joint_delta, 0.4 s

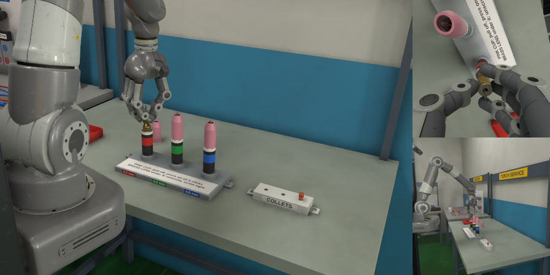R joints -21 14 6 115 -18 60 -152, 472 208 158, 0 0 -100, -96 27 0, 16, tips 0 -15 175, 30 6 175, 0 24 180, -30 7 175. Torso joints 717. Camera -243 -601 570, 70 58 -41, 65 -76 3

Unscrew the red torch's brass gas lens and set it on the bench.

R504469504473482570475485t500506497i500501501m500482494r500503501
